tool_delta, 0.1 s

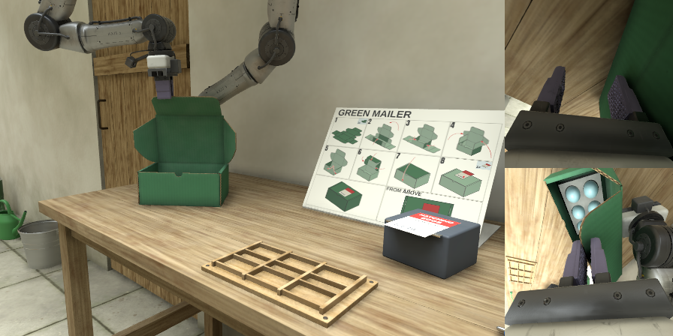R -244 -11 1082, 4 100 5, 12 -5 99, 10. L -178 206 1198, 0 100 0, -10 0 -100, 59. Base. Camera 291, 0 18 98, 100 0 0

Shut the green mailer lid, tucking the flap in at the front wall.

R497505506506505498490 L500501500500500500501 B500500500
